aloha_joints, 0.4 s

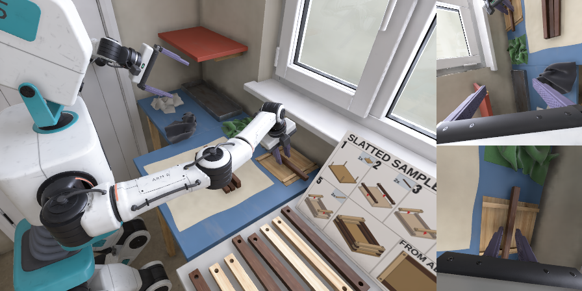R joints 92 10 -91 36 -97 71 -64, 735 -163 799, 38 1 -93, 93 2 38, 33. L joints 119 56 -80 133 -109 92 -14, 478 201 1047, 82 0 -57, -57 0 -82, 128. Torso joints 201. Base. Camera 147 -648 1452, 40 66 -63, 85 -52 -1
[2.074, 0.977, -1.393, 2.329, -1.895, 1.597, -0.246, 1.00, 1.600, 0.177, -1.596, 0.620, -1.700, 1.231, -1.124, 0.26, 0.201, 0.000, 0.000, 0.000]

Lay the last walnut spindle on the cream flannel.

[2.073, 0.979, -1.393, 2.330, -1.895, 1.595, -0.247, 1.00, 1.579, 0.091, -1.586, 0.443, -1.681, 1.232, -1.221, 0.26, 0.201, 0.000, 0.000, 0.000]
